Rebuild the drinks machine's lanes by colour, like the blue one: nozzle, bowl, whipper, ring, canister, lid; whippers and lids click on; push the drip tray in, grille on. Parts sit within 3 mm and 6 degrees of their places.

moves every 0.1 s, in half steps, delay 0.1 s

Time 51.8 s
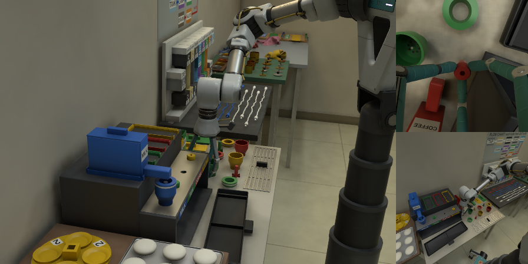C522 R512671588500600501460500408019t500484698i514508699m486508699e550557660

R502364498
R502358498e506436529
R497358486500498498500e500438520
R492366471500494498500e486444501
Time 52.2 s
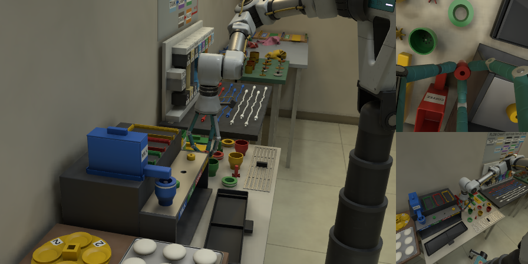C522 R512651588499600500460500408019t500484698i514508699m486508699e552549665

R480392437500480498500
R467424404502464500500
R458452380502452500500
R454466368502448500500
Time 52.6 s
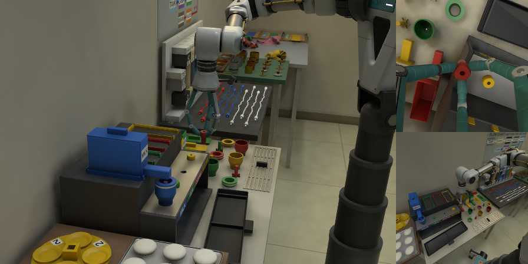C522 R509632580500600500469500405019t500484698i514508699m486508699e546541661

R453474364500446500500
R454482368500446500500e439494385
R458506378498446500500e450502389
R463534395498450502500
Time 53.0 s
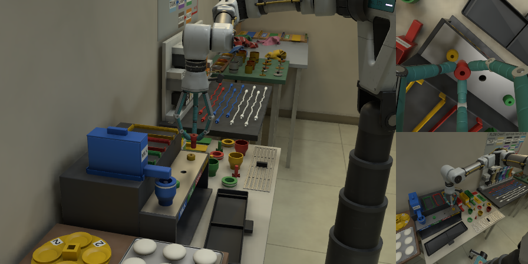C522 R501628558500600501499501400019t500484698i514508699m486508699e534541642

R476554429498458502500
R489560463498466502500
R497542486
hold
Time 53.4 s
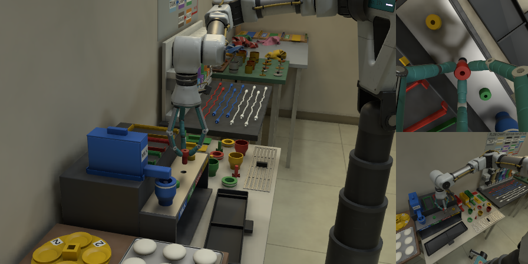C522 R495635544500600500525500403019t500484698i514508699m486508699e529544628

hold
hold
hold
hold
R502500498502498500500
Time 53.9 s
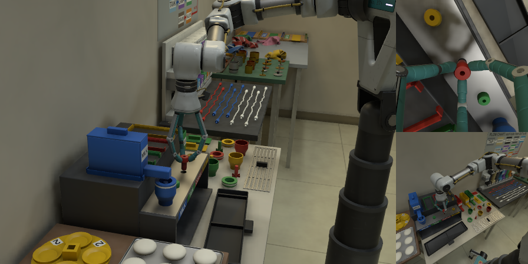C522 R495638544499600500529500404019t500484698i514508699m486508699e529546628

R499502496
R499506496
R501508496
R504512497
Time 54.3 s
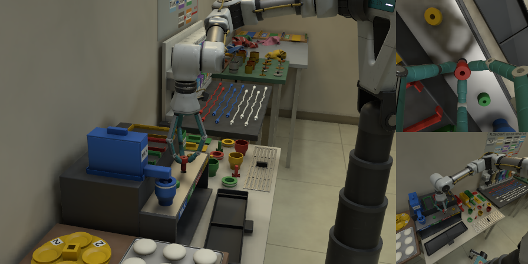C522 R495639544500600501529501404019t500484698i514508699m486508699e529546627

R504512499
R502512500
R502512500t500516495i475487490m524486490
R502512498
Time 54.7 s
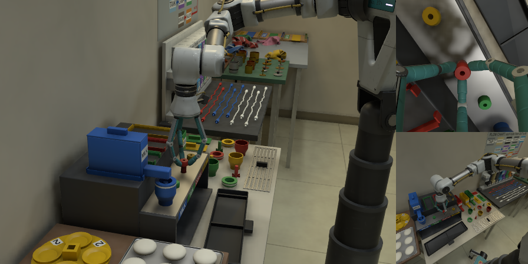C522 R495641544500600501530501404019t500484698i514508699m486508699e529547626

R502512498
R502512498
R502512500
R502512500
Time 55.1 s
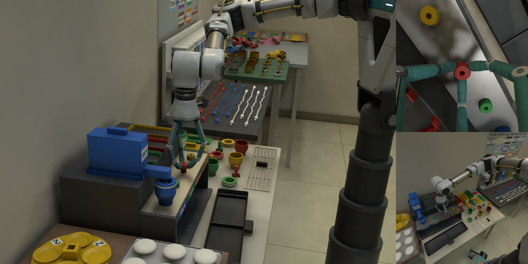C522 R495643544500600501529501404019t500484698i514509699m486508699e529548626

R502512500
R504512497
R504512497
R504508499
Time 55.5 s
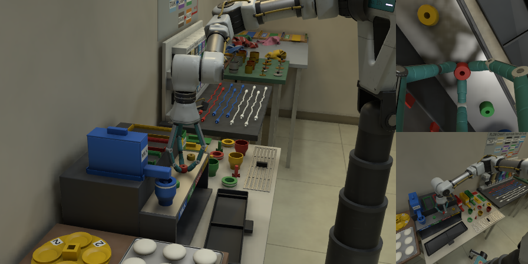C522 R495646544500600500529501404019t500484698i514509699m486508699e529550625

hold
R502500500
hold
hold
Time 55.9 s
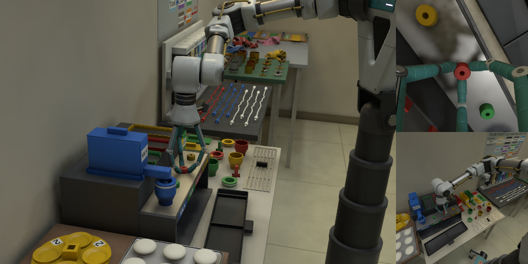C522 R495647544500600500530500404019t500484698i514509699m486508699e529550625

hold
Rt500512497i482489493m519490493
Rt500504499i494496498m506497498
Rt500499500i500501500m499500500
Ri501501500m499501500
Rt500499500i501501500m499501500
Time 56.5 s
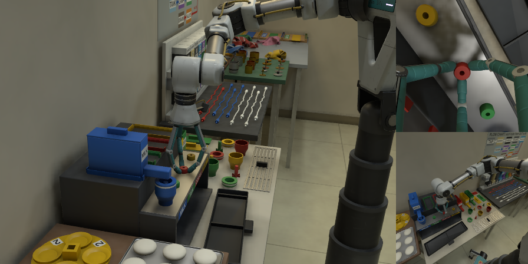C522 R495647544500600500529501404021t500483699i515509699m485509699e529550625

Rt500498500i502501500m498501500
Rt500494500i505503500m495503500
Rt500493500i507504500m493504500
Ri507504501m493504501
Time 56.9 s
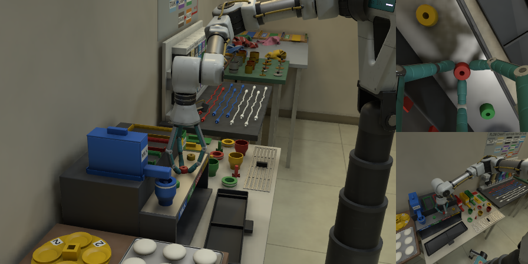C522 R495647544500600500529501404027t500480699i517510699m483510699e529550625

Rt500498501i506503501m494503501
R502494498
R504476501m497502501
R506458509t500501499i501500500m499501500
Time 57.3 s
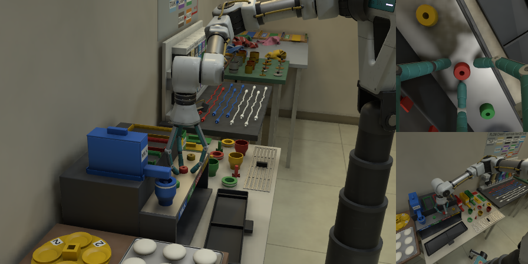C522 R495647544500600500529500404040t500474700i523514699m476513699e529550625

R516448540500502500500t500506498i493496498m507496498e507468549
R527452566t500499500i498499500m502499500
R524466563t500502500i497498499m503498499
Rt500497501i502501501m499501501
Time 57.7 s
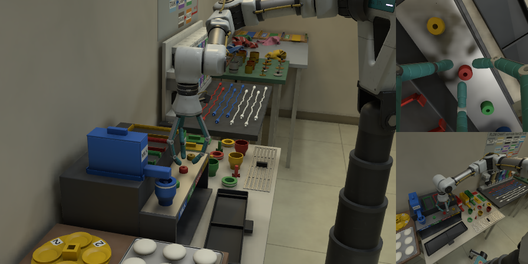C522 R497640549500600500529501404034t500478698i521512698m479512698e531546632

hold
Ri501501501
hold
hold
